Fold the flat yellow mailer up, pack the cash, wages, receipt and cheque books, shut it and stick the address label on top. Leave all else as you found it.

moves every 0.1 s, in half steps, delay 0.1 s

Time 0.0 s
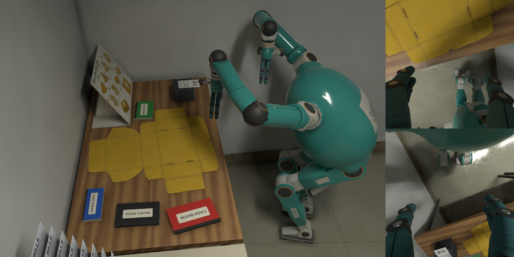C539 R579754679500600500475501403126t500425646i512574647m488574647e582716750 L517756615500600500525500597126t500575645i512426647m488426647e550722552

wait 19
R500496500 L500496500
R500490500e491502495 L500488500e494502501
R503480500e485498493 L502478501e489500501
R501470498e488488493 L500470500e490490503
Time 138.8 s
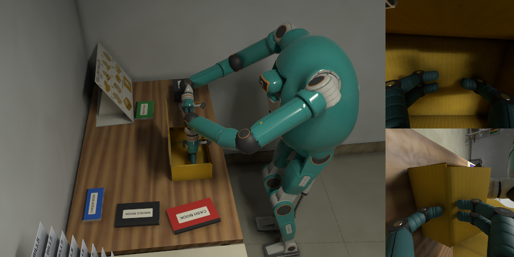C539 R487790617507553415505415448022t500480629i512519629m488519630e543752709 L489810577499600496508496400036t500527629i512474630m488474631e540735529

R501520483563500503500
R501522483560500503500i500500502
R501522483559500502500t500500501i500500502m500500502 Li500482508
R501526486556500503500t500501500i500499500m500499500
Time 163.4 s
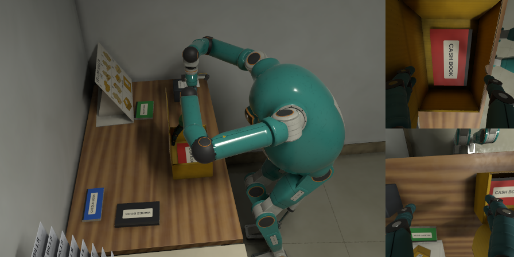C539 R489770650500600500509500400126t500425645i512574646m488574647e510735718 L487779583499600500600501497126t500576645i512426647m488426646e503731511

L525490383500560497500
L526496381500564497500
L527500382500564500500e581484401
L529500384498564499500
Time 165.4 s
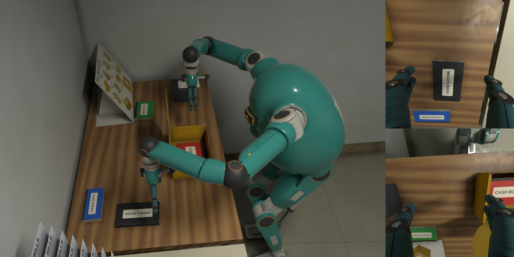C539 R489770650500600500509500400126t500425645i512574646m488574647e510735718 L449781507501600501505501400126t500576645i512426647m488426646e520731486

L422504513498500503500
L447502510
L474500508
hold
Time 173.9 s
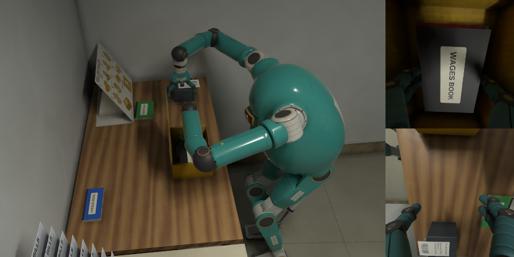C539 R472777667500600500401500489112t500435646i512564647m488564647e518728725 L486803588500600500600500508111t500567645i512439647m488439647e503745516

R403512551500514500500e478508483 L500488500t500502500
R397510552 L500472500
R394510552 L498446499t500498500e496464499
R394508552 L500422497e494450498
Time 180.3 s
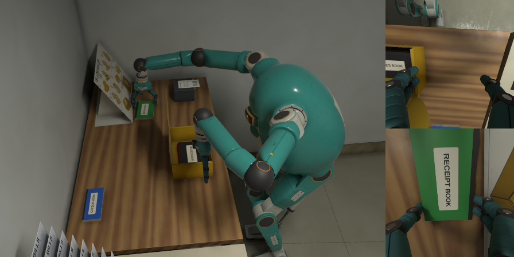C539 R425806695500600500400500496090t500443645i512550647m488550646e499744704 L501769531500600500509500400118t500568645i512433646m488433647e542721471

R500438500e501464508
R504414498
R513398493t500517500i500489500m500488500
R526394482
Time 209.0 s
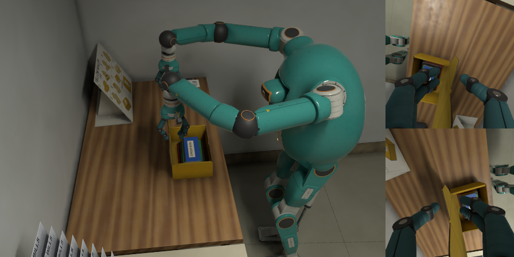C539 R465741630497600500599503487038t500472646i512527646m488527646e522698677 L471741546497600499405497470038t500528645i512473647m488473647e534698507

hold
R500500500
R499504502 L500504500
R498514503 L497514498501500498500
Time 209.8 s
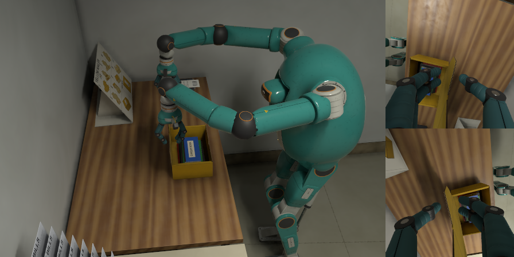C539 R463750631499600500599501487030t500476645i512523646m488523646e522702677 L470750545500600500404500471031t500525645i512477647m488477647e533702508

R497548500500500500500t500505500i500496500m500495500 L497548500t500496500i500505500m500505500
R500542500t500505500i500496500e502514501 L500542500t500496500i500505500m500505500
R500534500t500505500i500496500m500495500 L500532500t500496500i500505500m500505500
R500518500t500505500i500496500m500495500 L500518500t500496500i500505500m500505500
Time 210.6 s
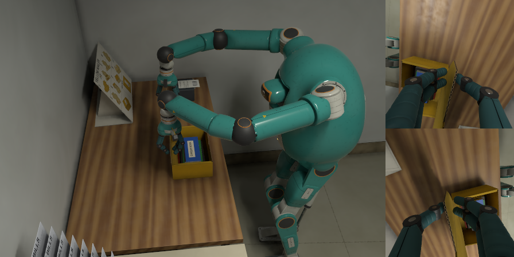C539 R463760631499600500599501488009t500487646i512515646m488512647e522707677 L469760545500600500404500471010t500516646i512488647m488488647e534707508

Rt500505500i500496500m500495500 Lt500494500i500505500m500505500
Rt500499500i500496500m500495500 Lt500495500i500506500m500505500
Ri500496501m500500499 Lt500499500i500502500m500501500
Rt500499499i500496500m500500499 Lt500494497i500504498m500505497
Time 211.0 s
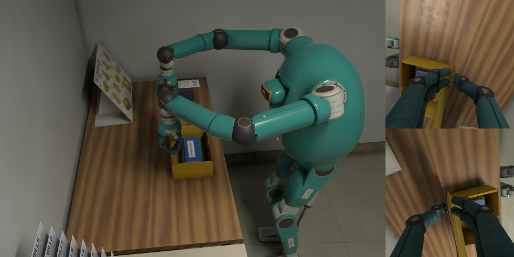C539 R463759631499600500599501488005t500488646i512510647m488509647e522707677 L469760544500600500404500471002t500512646i512494647m488491648e534707508

R502500501500502500500i500495500 L502500501500496500500t500489494i500506496m500509495
R510500500500518500500t500503499i500498499m500498500 L510500503500480500500t500485493i500509495m500512494
R521500499500538500500t500509497i500495498m500494498 L521498506500462500500
R532500494500556500500t500514494i500492496m500490496 L530498510500444500500m500512495e509500479
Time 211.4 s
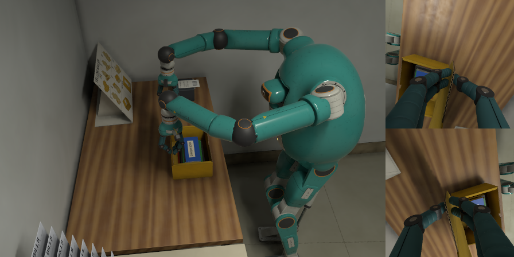C539 R465760631499600500597501474002t500489645i512506646m488509647e522707679 L471760545500600500409500458000t500509645i512496645m488492646e535708506

R537500488498568499500t500515493i500491496m500488495 L533498516500432500500m500513495e509500482
R537500481498570499500m500487494 L532498524500430500500
R532498474498572499500t500514493i500494497 L530498530501428498500
R528500471498574499500m500489495 L524500534501426498500
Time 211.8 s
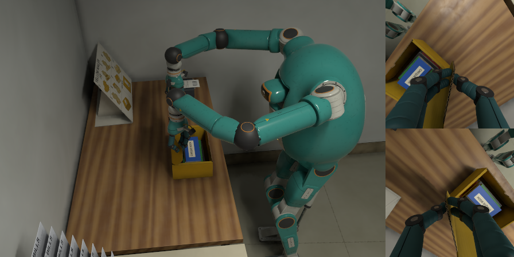C539 R473760628499600500571501429000t500490645i512503645m488507646e524709682 L478760549500600500442500418000t500510645i512496645m488494646e536709503

R523500467498572499500 L518498536500428500500
R518498466498572499500 L512498537500428500500
R513498467498570499500e495500481 L508498536503430500500t500486493m500509495
R508500470498562499500e493498482 L504498531503438500500
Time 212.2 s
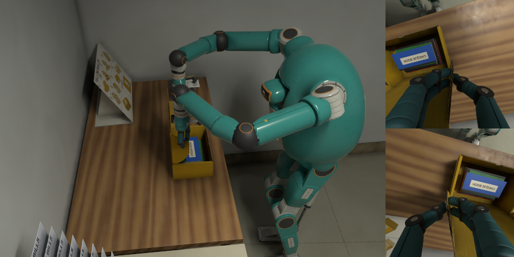C539 R476760621499600500524500403000t500490645i512504645m488507646e523710679 L481760556500600500492500400000t500510645i512495645m488495646e535710506

R507500475497550500500 L503500525500450503500
R515506487497532510500 L514506518500468513500e505502491
R525512494496520525500 L525512514500482523500
R535520497494516534500 L536520512500486533500
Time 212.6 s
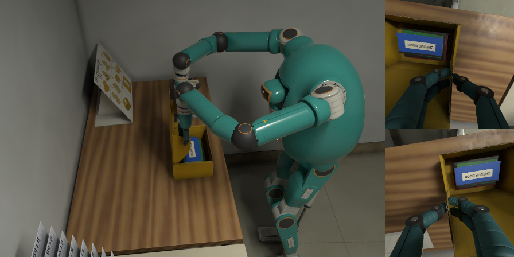C539 R479761618490599499497499400000t500490645i512504645m488507646e524712682 L483761560491600499519501402000t500510645i512495645m488495646e536711504

R540526498494514538500 L540526513501486538500
R538530499495510539500 L540530510500490540500
R536532500495506539500 L537534508500494540500
R533536503496502538500 L535536504499500537500
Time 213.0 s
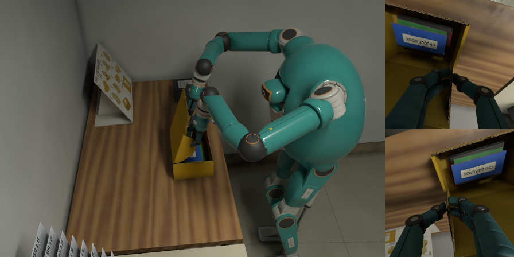C539 R487767617462592497491493401000t500490645i512504645m488507646e529718691 L491767561462592496526507404000t500510645i512495645m488495645e542717495

R529538505497498533500 L533538503497504533500
R526538505499496527500 L529540502495506526500
R524538505503494520500 L526542502495506519500
R519540505505492514500 L523544500495508514500i500509496m500508497
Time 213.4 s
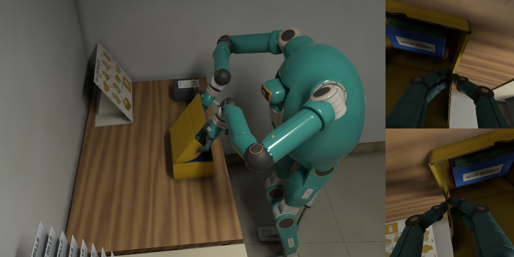C539 R493775618443582495496491400000t500490645i512504645m488507646e533725696 L497774562444583496521509403000t500510645i512495645m488495645e546724492

R516542505505492506500 L518544499494508505500
R514538505503494502500 L514542498494508501500
R509532505503494500500t500510495i500494497m500493497 L510536500496506499500t500490495i500507497m500506498
R506520502t500504499i500498499m500498499 L506524499t500497499i500503499m500502499
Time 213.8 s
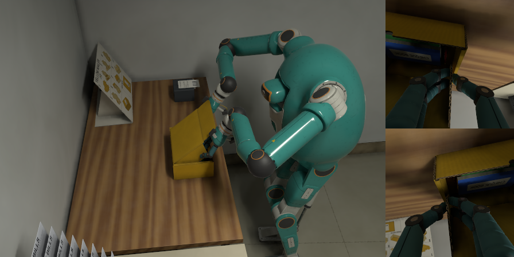C539 R495782619440580494501493400000t500490645i512505645m488506645e535728697 L499781561440580496516507402000t500509645i512495646m488494645e548728491

R503508502501500498500t500499500i500501500m500501500 Lt500501500i500499500m500499500
R502502501t500498500i500502500m500502500 Lt500502500i500498500m500498500
Rt500497500i500503500m500503500 Lt500503500i500496500m500497500
Rt500496500i500505500m500504500 L497500500t500504500i500495500m500496500
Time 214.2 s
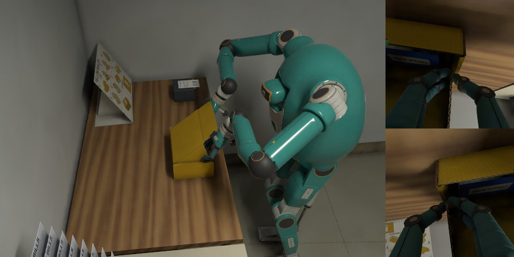C539 R496784620441581495501494400002t500488645i512506645m488508645e535730697 L500783561441580496516506401002t500512645i512493646m488493646e549729491

Rt500489500i500513501m500511501 Lt500511500i500487501m500488501
Rt500492500i500512501m500511501 Lt500509500m500488501
Ri500510501 Lt500506500
Li500496500
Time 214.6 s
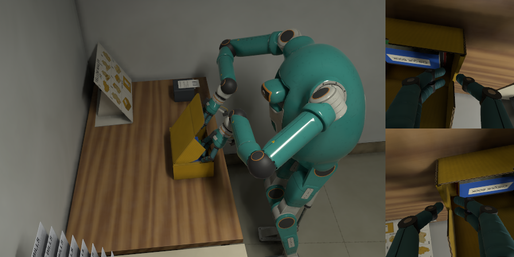C539 R496783620441581495501494400023t500479645i512518646m488519646e535730697 L500783561441581495516506401024t500522645i512481647m488481647e548729491

hold
Rm500501500
Li500499500
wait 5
R516496502 L517496501
R531490506 L534490498
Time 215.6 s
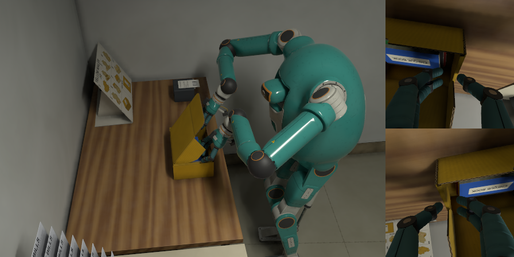C539 R496783620441581495501494400025t500478645i512520647m488521647e535730697 L500783561441581495516506401026t500522645i512479647m488479647e548729491

R536484522 L539484482
R530482540 L536480460e523476460
R514482564 L524480435
R496478575500502497500t500495500i500505500m500504500 L505480421499502494500t500504500i500496500m500496500
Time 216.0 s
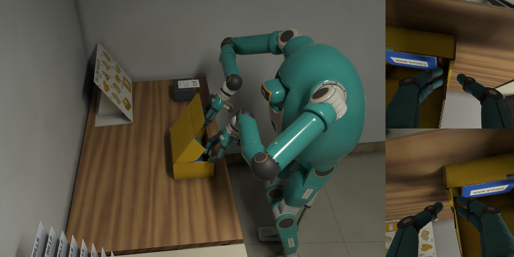C539 R503780626441581494502494400025t500478645i512520647m488521647e540726706 L508780556441581496515506401026t500522645i512479647m488479647e554725483

R477458566497514485500t500487500i500513500m500513500e522432550 L471476422498504473500t500512500i500488500m500487500
R465438546492526471500t500480500i500521500m500520500 L439472435498506453500t500520500i500480500m500479500
R458428526488532463500t500475500i500525500m500525500 L415472450500506447500t500525500i500474500m500474500
R460430512486532462500t500473500i500527500m500527500 L408478459501506450500t500521500i500478500m500478500
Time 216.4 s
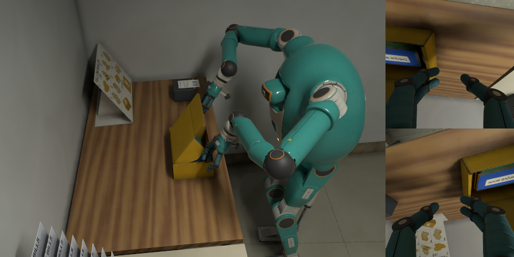C539 R498769639452588498487491401054t500464646i512535647m488535647e542712712 L500774540461592496514502401054t500537646i512465647m488465647e556710477

R458426508485536461500t500473500i500527500m500527500 L400488469502506461500
R457420507484540458500i500520500m500520500 L389502473501504476500
R454418495485544461500t500489499i500511499m500511499 L384518477500502487500
R452422481484548468500 L388526482
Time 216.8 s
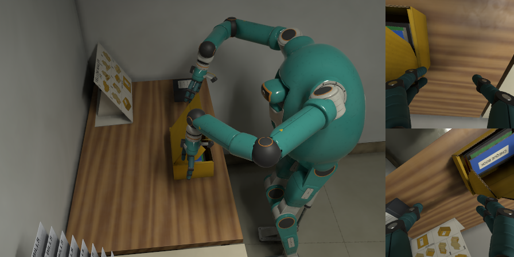C539 R490755641476597498461488409110t500436646i512563647m488563647e538706708 L482772534484599499511500401088t500553646i512448647m488448647e547709486

R451432462486554479500 L410534499
R451442445490560493500 L440538522t500501500
R454448432493562502500 L470542540
R457454424495562506500 L489542550
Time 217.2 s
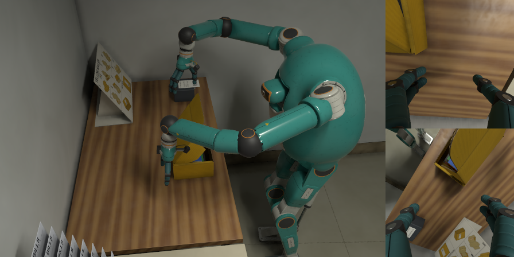C539 R479739631490599493422488438118t500432645i512567647m488567647e527699690 L462780535487599499510500401089t500554646i512448647m488447647e536715505

R465466410495556506500 L500542553
R478478395496550505500 L501542554
R494492387498538503500e478482400 L504536544
R507504382500526503500e486486401 L511526531
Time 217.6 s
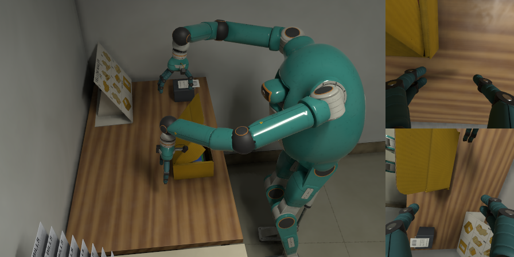C539 R472732613485599495406484470118t500431645i512567647m488567647e522696675 L461788545486599498510500401089t500554646i512448647m488447647e534719511

R516512387500516503500 L517516518e500502497
R518516395499514502500 L519512512
R513512417499512502500 L514504505
R508508443500508500500 L508504503
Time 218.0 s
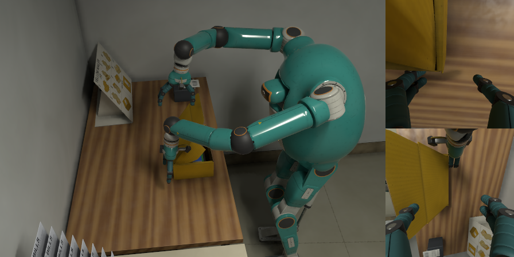C539 R475734587483598498402483487118t500431645i512567647m488567647e520694650 L464792550485599498510500401089t500554646i512448647m488447647e534721511

R503504470
hold
R500500500
Li500499499
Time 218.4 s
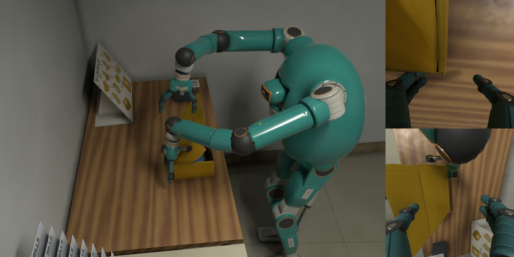C539 R476735581483599499402483489118t500431645i512567647m488567647e520694646 L465793550486599498511500401089t500554646i512448647m488447647e534721511

hold
R516508502 L503500500500500500500i500498499
R541520506499500502500
R557532508
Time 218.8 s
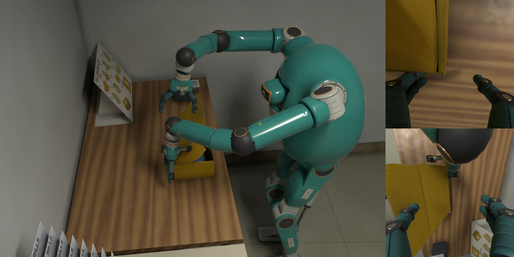C539 R477736581483598499402483489118t500431645i512567647m488567646e520695647 L465793550486599498511500401089t500554646i512448646m488447647e535721511

R561540509499500502500 Li500498500
R560550508498500503500
R562558508499500504500t500499500e498532532
R561566506500500507500
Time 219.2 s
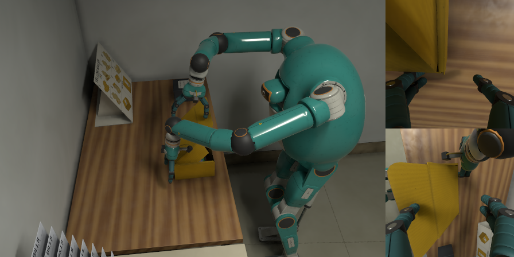C539 R491746583480598497403479489117t500433645i512567647m488567646e519703657 L465793550486599498511500401090t500554646i512447646m488447647e535721511

R556570505498500509500
R552576505498500509500
R546580503500500510500t500498500
R538576504500500513500
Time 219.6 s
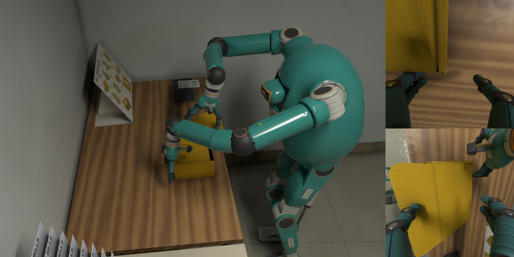C539 R503762584473596497404473490117t500433646i512567647m488567646e520713660 L465793550486599498511500401090t500554646i512446646m488447647e534721511

R529568502498500516500
R519558502497500518500t500498499
R513552503498502519500t500498499
R509546502498502519500
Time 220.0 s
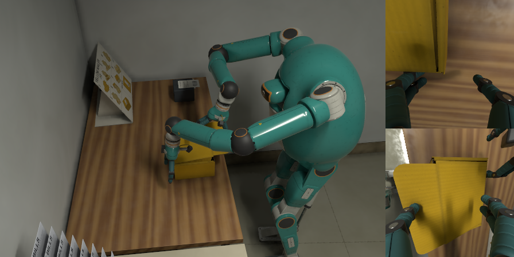C539 R508776585461592495408461490118t500432646i512567647m488567646e521721661 L465793550486599498511500401090t500554646i512446646m488447647e534721511

R506542499498500519500e507520498 Li500500501
R500534500498498519500
R493526500498500516500
R493524500499502514500 Li500501500
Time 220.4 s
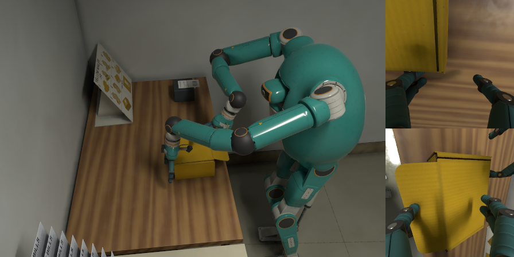C539 R509782585451587494414450490118t500432645i512567647m488567646e523724661 L465792550486599498511500401090t500554646i512446647m488447647e535720511

R496522499499500512500
R507526500499500512500
R520530503500500510500
R522532504500500507500
